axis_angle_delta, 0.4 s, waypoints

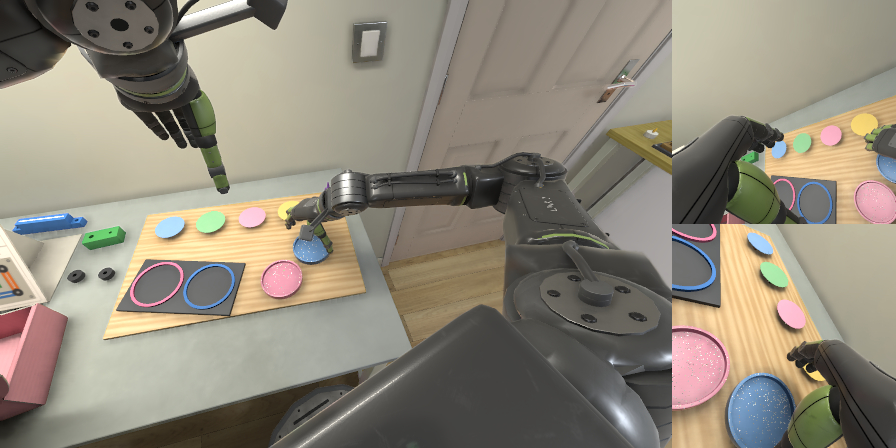R 461 -176 67, -1 0 -100, 92 40 -1, 96, tips 15 -18 120, 21 112 121, 4 112 122, -13 113 118, -28 110 98. L 425 -38 377, 0 0 -100, -100 0 0, 96, tips 15 12 123, 21 -106 124, 4 -106 125, -13 -107 122, -28 -104 102. Base. Camera 90 -40 590, 55 -32 -77, -50 -87 0

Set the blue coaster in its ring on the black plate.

right position: -0.1 -0.1 -4.1; thumb: 0.0 0.0 0.0; index: 0.0 0.1 0.0; middle: 0.0 0.0 0.0; ring: 0.0 0.0 0.0; little: 0.0 0.1 0.0
base: 0.0 0.0 0.0
